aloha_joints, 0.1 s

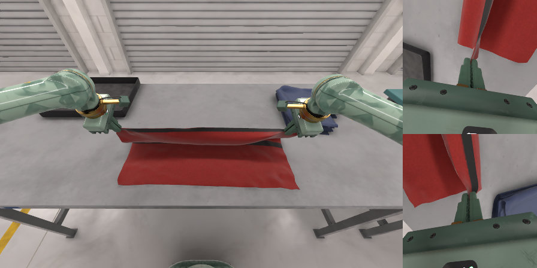R joints 69 58 -64 107 94 -99 -15, 526 -311 939, 31 0 -95, 95 1 31, 3. L joints 92 58 -92 106 97 -86 -14, 532 296 950, 31 0 -95, -95 0 -31, 2. Torso joints 317. Base. Head 0 49. Camera 149 0 1351, 66 0 -75, 0 -100 0
[1.612, 1.016, -1.605, 1.854, 1.688, -1.508, -0.242, 0.02, 1.209, 1.017, -1.124, 1.865, 1.637, -1.721, -0.270, 0.03, 0.317, 0.000, 0.000, 0.000, -0.002, 0.851]

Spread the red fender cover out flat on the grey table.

[1.614, 1.020, -1.605, 1.861, 1.688, -1.511, -0.238, 0.00, 1.211, 1.021, -1.123, 1.872, 1.640, -1.724, -0.265, 0.05, 0.317, 0.002, 0.000, 0.000, -0.005, 0.850]
